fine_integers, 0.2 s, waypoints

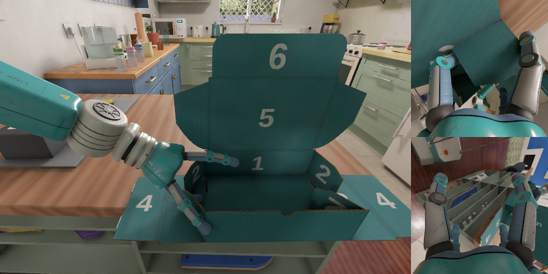R 259 -392 845, 9 79 -61, 75 35 56, 126, tips 0 -73 123, 73 0 123, 0 73 123, -72 0 123. L 423 -4 882, 0 -81 -59, 100 1 -1, 126, tips 0 82 118, 36 0 123, 0 -88 114, -73 0 123. Base. Head 0 31. Camera 165 0 1151, 85 0 -52, 0 -100 0
25908,-39171,84474,-11207,-23200,-12007,12610,0,-7279,12348,7266,0,12291,0,7293,12301,-7202,0,12346,42348,-430,88238,16470,16697,-8503,12610,0,8204,11798,3573,0,12341,0,-8848,11376,-7301,0,12314,0,0,0,14,5482

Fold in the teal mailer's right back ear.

26702,-38108,90014,-11416,-24726,-9683,12610,0,-7187,12346,7242,0,12332,0,7301,12295,-7209,0,12339,42226,-449,87698,16411,16618,-8534,12610,-100,7951,11924,5255,0,12335,0,-7880,11954,-7321,0,12321,2,-2,4,14,5479
